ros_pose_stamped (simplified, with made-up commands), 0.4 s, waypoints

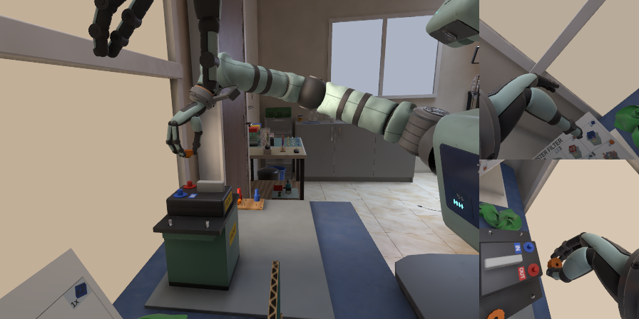R 648 -128 292, -1 -1 -100, 80 59 -1, 16, tips 13 22 104, 20 50 105, 5 52 105. L 537 240 445, 34 0 -94, -94 0 -34, 81, tips 13 10 103, 18 -89 104, 3 -90 105. Base. Camera 426 501 413, 15 -96 -22, -99 -15 -4
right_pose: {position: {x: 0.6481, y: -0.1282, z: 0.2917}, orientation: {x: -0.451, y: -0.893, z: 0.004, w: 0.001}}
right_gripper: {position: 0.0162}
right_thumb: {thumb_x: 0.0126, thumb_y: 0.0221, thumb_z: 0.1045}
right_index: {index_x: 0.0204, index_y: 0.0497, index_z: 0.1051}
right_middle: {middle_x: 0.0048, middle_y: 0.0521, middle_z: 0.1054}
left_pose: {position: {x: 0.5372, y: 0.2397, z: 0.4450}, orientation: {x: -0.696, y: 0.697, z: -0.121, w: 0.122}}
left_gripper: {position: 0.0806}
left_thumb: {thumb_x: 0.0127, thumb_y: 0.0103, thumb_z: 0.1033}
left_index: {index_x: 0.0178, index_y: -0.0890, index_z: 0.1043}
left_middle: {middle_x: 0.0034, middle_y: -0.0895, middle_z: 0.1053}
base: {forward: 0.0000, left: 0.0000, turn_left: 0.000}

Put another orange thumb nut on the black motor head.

right_pose: {position: {x: 0.6481, y: -0.0320, z: 0.2336}, orientation: {x: -0.192, y: -0.981, z: 0.002, w: 0.003}}
right_gripper: {position: 0.0017}
right_thumb: {thumb_x: 0.0138, thumb_y: 0.0430, thumb_z: 0.0975}
right_index: {index_x: 0.0181, index_y: 0.0411, index_z: 0.1016}
right_middle: {middle_x: 0.0045, middle_y: 0.0416, middle_z: 0.1005}
left_pose: {position: {x: 0.5377, y: 0.2401, z: 0.4446}, orientation: {x: -0.696, y: 0.697, z: -0.121, w: 0.122}}
base: {forward: -0.0001, left: 0.0000, turn_left: 0.000}
